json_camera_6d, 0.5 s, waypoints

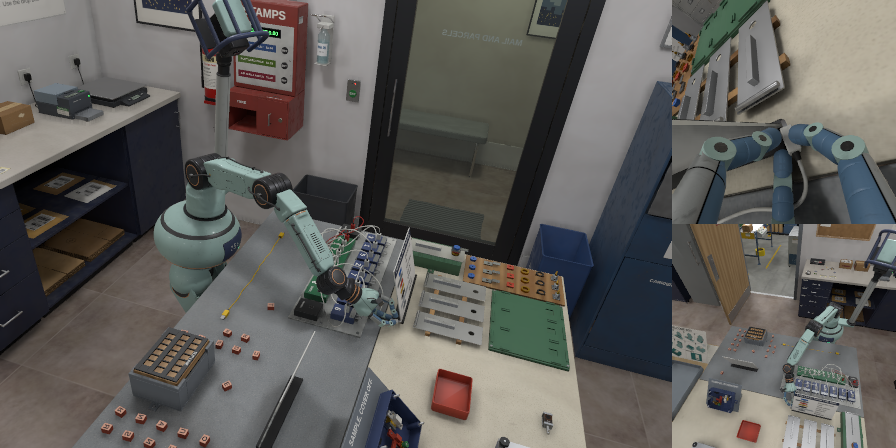R 183 306 1652, 78 52 34, -59 79 16, 13, tips 0 -12 146, 14 6 147, -15 7 147. Base. Camera 2023, 8 -85 -53
{"arm": {"position": [0.183, 0.306, 1.652], "rotation": [0.185, 0.331, -0.925, -0.594, 0.788, 0.163], "gripper": 0.013, "thumb": [0.000, -0.012, 0.146], "index": [0.014, 0.006, 0.147], "middle": [-0.015, 0.007, 0.147]}, "base": [0.000, 0.000, 0.000]}

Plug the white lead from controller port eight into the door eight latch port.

{"arm": {"position": [0.185, 0.310, 1.654], "rotation": [0.183, 0.330, -0.926, -0.593, 0.788, 0.164], "gripper": 0.017, "thumb": [0.000, 0.011, 0.132], "index": [-0.018, -0.010, 0.124], "middle": [0.017, -0.010, 0.123]}, "base": [0.000, 0.000, 0.000]}
